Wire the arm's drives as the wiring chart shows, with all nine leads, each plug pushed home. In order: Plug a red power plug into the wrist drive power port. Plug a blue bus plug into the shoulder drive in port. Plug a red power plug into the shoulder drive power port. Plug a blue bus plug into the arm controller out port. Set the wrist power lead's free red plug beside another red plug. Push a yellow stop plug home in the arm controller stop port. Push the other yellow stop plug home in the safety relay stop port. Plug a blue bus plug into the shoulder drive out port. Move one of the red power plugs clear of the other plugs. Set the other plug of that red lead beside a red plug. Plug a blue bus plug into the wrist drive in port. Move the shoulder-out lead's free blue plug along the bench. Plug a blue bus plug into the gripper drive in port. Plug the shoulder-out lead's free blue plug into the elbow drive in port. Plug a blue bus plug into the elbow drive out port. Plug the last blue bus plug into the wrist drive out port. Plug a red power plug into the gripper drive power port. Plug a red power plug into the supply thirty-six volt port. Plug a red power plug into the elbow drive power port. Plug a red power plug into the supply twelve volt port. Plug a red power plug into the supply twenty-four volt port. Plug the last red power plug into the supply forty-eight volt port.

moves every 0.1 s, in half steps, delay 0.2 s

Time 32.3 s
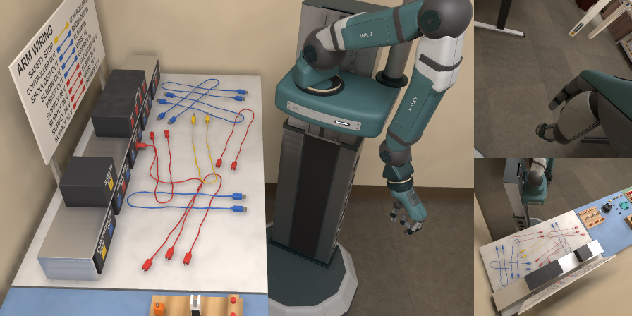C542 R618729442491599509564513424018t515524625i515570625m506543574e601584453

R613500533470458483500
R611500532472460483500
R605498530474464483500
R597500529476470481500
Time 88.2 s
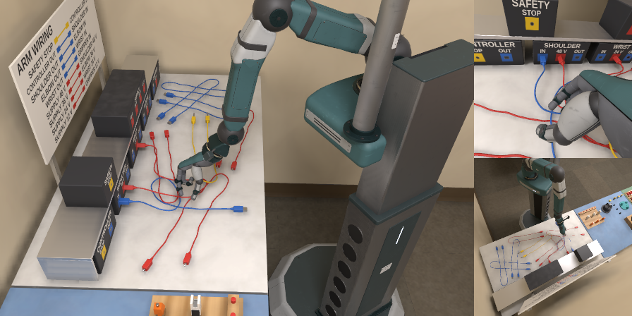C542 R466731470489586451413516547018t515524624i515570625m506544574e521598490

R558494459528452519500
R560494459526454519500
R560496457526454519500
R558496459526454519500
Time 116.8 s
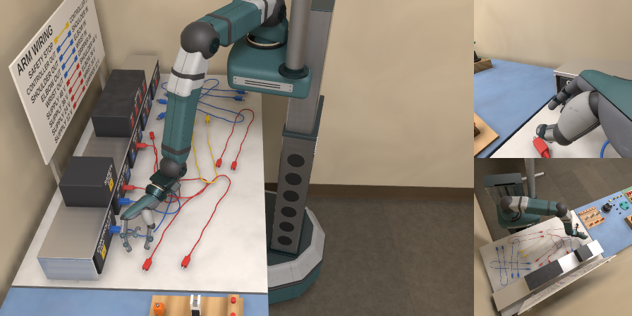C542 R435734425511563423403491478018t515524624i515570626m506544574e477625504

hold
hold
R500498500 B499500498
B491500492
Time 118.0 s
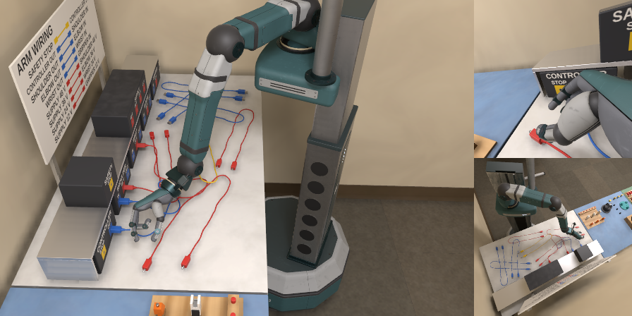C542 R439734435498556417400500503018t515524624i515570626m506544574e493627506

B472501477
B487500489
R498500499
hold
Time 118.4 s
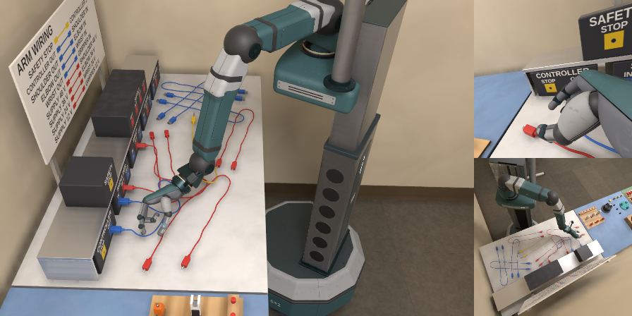C542 R443734439490556417401499511018t515524624i515570626m506544574e503627505

hold
hold
hold
R499500502
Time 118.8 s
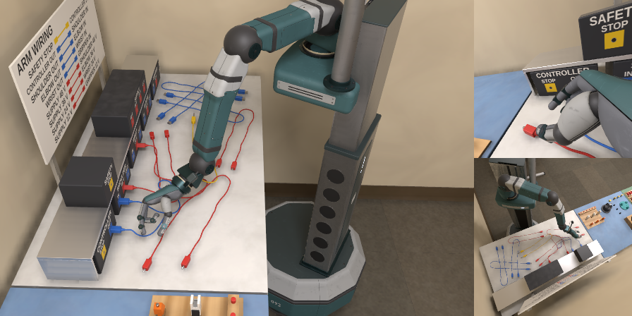C542 R443734439491555417401500511018t515524624i515570626m506544574e504627505

hold
hold
R495510481509494499500
R491522459516490498500
R490528448520486498500
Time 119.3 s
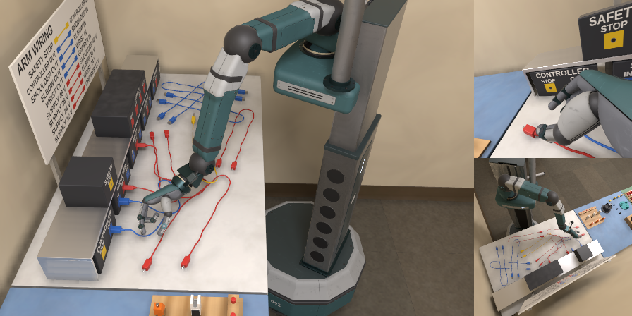C542 R443734439491555417401500511018t515524624i515570626m506544574e504627505

R492532449520486498500
R491534459518488499500
R493538471513492499500
R496536485506496501500
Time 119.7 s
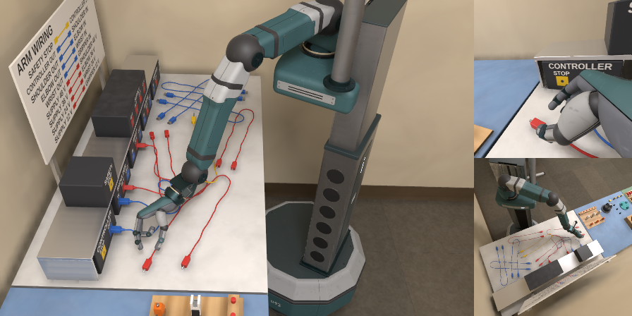C542 R441740429498566425400500503018t515524624i515570626m506544574e506634503

R497530497502498501500
R499518502
hold
hold
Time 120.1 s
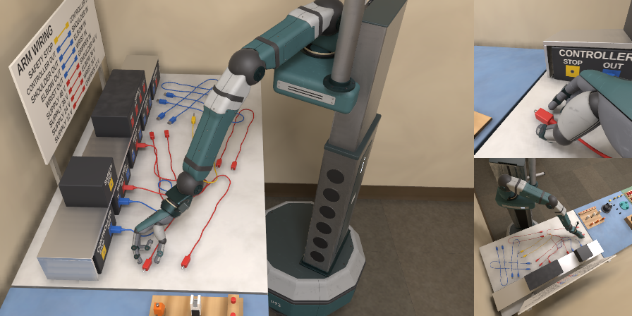C542 R440748425501571429400500498018t515524624i515570626m506544574e507643502

Rt500504500i500495500
hold
Ri500494500
Rt499503501i500494500
Rt499503501i500494500
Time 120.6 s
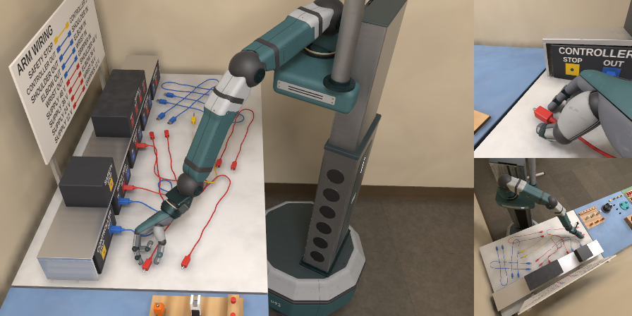C542 R440748425501571429400500498014t516526624i515567626m506544574e507644503

Rt499504500i500494500
Rt499506500i500494500
Rt499507500i501495500
Rt500508498i502492497m500500499
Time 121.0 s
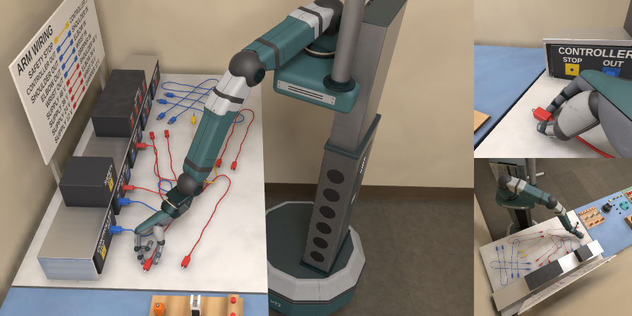C542 R441748425501571429400500498008t516529625i515560626m506544575e507644503

Rt501520492i504480491m500500497
Rt503531486i506470484
Rm500500497
Rt502522491i503478490m500500497
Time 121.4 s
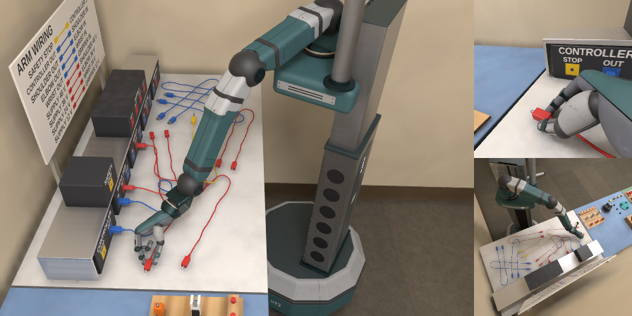C542 R441748425501571429400500498004t516531625i517558626m506544574e507644503

Rt501514495i502486494m500500497
R500488500m500500497
R500466500m500500497
R500448500m500500497
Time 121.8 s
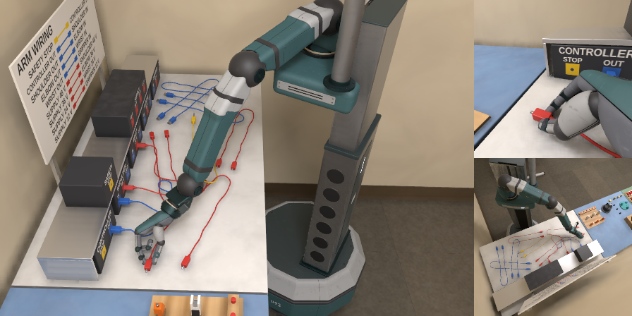C542 R440749425501571429400500498004t516532624i516557625m506544570e507644503

R500446500
R500460500m500500497
R500482500m500500497
hold
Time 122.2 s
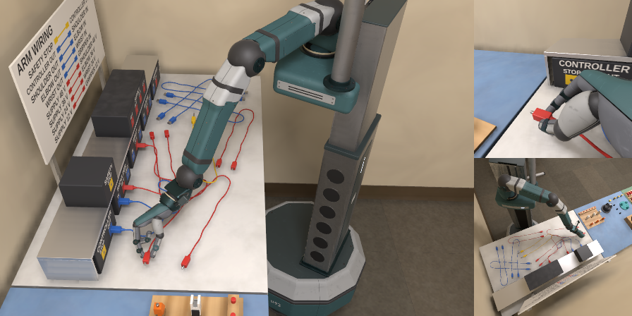C542 R440740425501571429400500498004t516532624i516558625m506544566e507634502

Rm500501498
hold
hold
R528502512500498500500
R556504526500496500500
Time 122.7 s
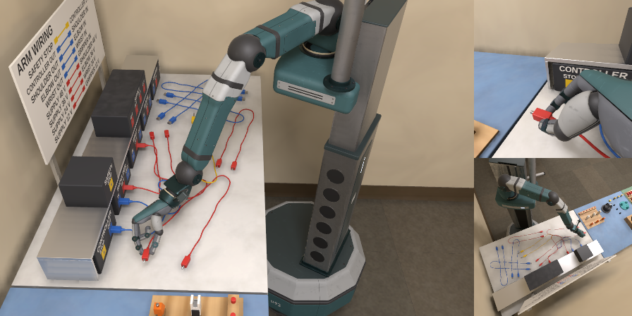C542 R440737425501571429400500498004t516532624i516558625m506545563e507632502

R577506538500496500500
R587508542500494500500t502518494i503482493
R590510543500494500500t503521493i504479491
R593510542500492500500t504524491i505476489
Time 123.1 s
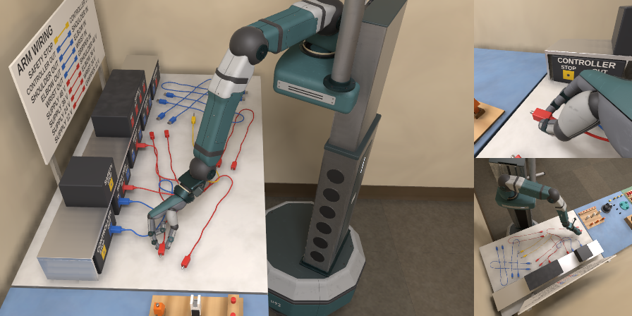C542 R452738431502571429400500496004t515532624i516558625m506545563e508626501

R595512543500492500500t504527489i505473487
R593512536500492500500t504530487i506470485
R590514515500488500500t504531486i506469484
R577516487500486500500
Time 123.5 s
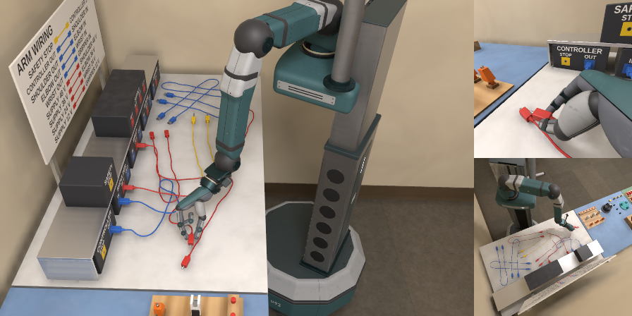C542 R471741441505571430400499491004t516533624i516557625m506545563e511621499

R550520459500486500500t504528488i505472486
R524524443500490500500t503521492i503478490m500500499
R511524450500492500500t503515495i503484493
R505522467t503518494i502480492
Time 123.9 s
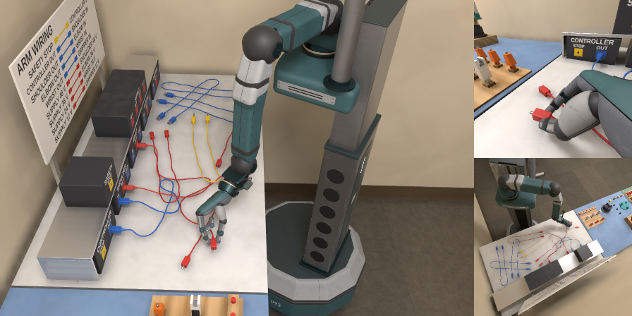C542 R485744438511571431402498483003t516533624i517558625m506545563e516622494

R503512484500498500500t505521492i500477489
Rt504515496i498483493
Rt505513496i497484493
Ri502486495
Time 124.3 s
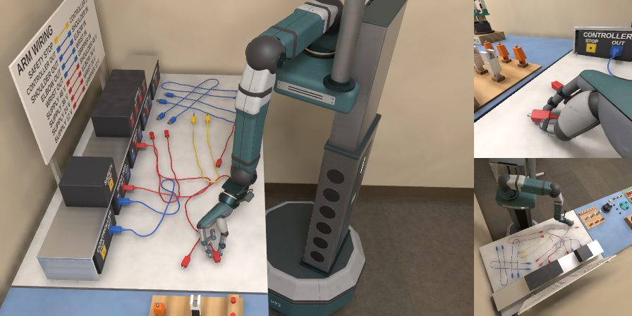C542 R486748431513571431402499480003t515533624i519558626m506545562e518628492

Rt504515495m500500501
hold
R500500500t501510498i501490497
Rt500502500i500497499m500500499
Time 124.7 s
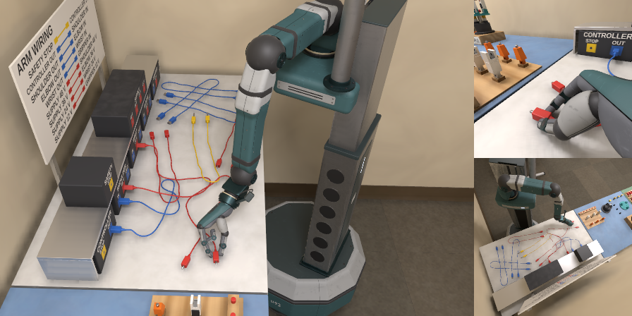C542 R486748431513571431402499480004t518532624i517558626m506545562e518628492

Rt499498500i499501500m500500499
Rt500496500i500503500
Rt499494499i499508499m500500501
Rt499491500i499511499m500498504
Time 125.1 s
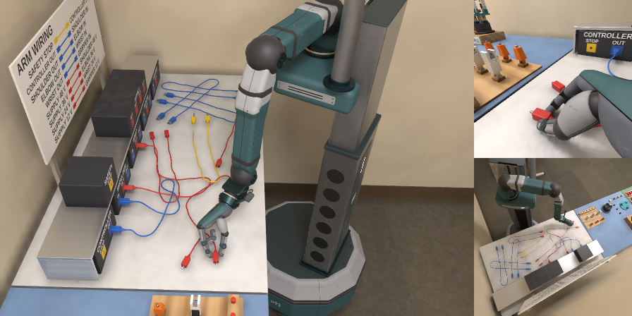C542 R486748431513571431402499480007t517530624i516559626m506545562e518628492

Rt498496500i499508500m500498507
Rm500497506
R500492500m500499507
R500468500m500501505
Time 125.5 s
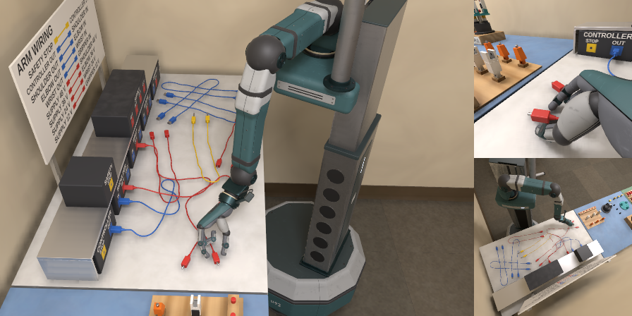C542 R486748431513571431402499480018t516523624i515569625m506543567e518628492

R499446508
R498440525500504500500m500501502
R498448540500506500500m500500502
R498462545500506500500
